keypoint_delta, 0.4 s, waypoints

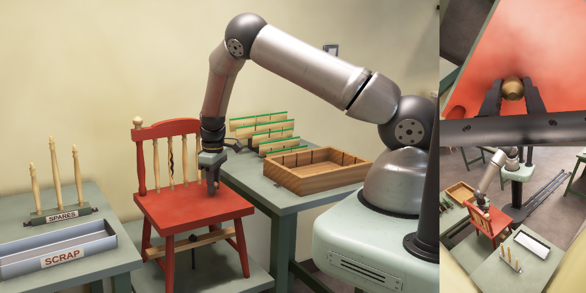R -23 514 1192, 0 100 0, -42 0 -91, 28. Base. Camera 585, 0 30 95, 100 1 0

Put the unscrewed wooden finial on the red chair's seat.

R500506500508501517493501484 B500500500
